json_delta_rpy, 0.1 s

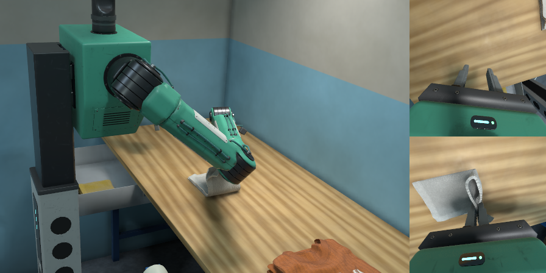R 509 -10 906, 0 -19 -98, 1 -98 19, 6. L 412 415 942, 18 -9 -98, -50 -87 -1, 43. Base. Camera -349 -1418 1696, 45 81 -37, 89 -46 6

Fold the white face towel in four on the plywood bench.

{"right": {"position": {"x": 0.0, "y": 3.7, "z": -0.9}, "rotation": {"roll": -0.7, "pitch": 0.0, "yaw": 0.0}, "grip": 0.04}}
